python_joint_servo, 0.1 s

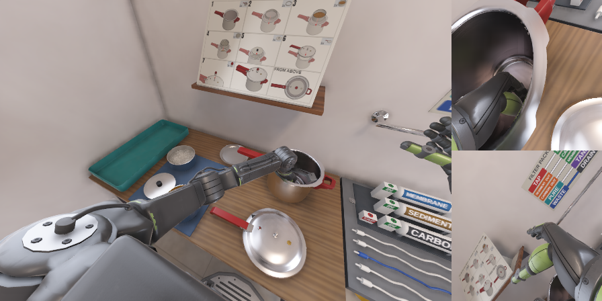R joints 16 27 10 143 32 -54 102, 457 -206 474, 59 79 16, 79 -61 10, 96, tips 15 -12 123, 21 106 124, 4 106 125, -13 107 122, -28 104 102. L joints 53 -1 -53 57 40 -77 19, 533 -42 37, -37 5 -93, -83 42 36, 0, tips 14 -38 124, 20 -52 125, 5 -49 123, -12 -48 121, -27 -51 110. Torso joints 452. Base. Head 26 44. Camera 97 34 645, 65 32 -69, 44 -90 0
right.servo_j([0.275, 0.464, 0.170, 2.497, 0.562, -0.950, 1.778])
right.gripper.move(0.096)
right.move_thumb(0.015, -0.012, 0.123)
right.move_index(0.021, 0.106, 0.124)
right.move_middle(0.004, 0.106, 0.125)
right.move_ring(-0.013, 0.107, 0.122)
right.move_little(-0.028, 0.104, 0.102)
left.servo_j([0.917, -0.017, -0.920, 0.996, 0.700, -1.348, 0.337])
left.gripper.move(0.000)
left.move_thumb(0.014, -0.038, 0.124)
left.move_index(0.020, -0.052, 0.125)
left.move_middle(0.005, -0.049, 0.123)
left.move_ring(-0.012, -0.048, 0.121)
left.move_little(-0.027, -0.051, 0.110)
torso.move(0.452)
base.move(0.000, 0.000, 0.000)
head.move(0.451, 0.762)

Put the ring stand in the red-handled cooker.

left.servo_j([0.910, -0.011, -0.918, 1.005, 0.699, -1.342, 0.340])
left.move_thumb(0.014, -0.037, 0.124)
left.move_index(0.020, -0.053, 0.125)
left.move_middle(0.005, -0.050, 0.123)
left.move_ring(-0.013, -0.049, 0.121)
